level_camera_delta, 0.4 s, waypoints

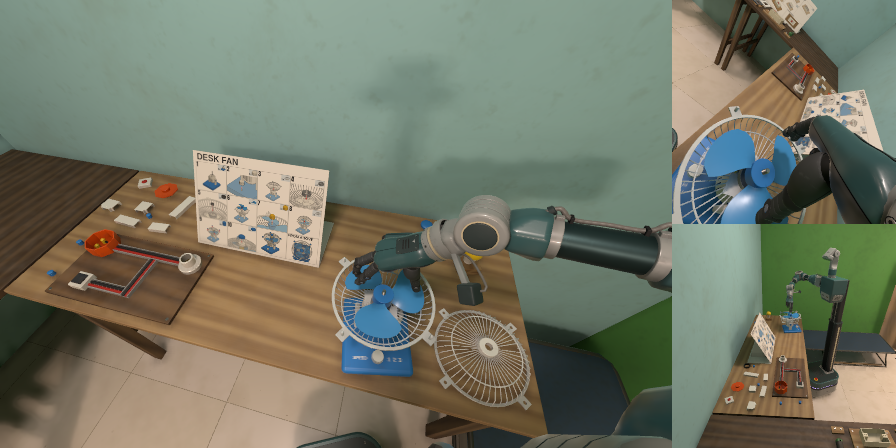R 101 488 271, -3 100 5, -98 -4 18, 96, tips 16 -12 123, 23 104 125, 6 106 126, -10 40 66, -22 39 60. Base. Camera 726, 0 75 66, 100 0 0

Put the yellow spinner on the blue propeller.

R534499547506500500471t500519501i500484500m500479500r500500500l501500500 B500500500
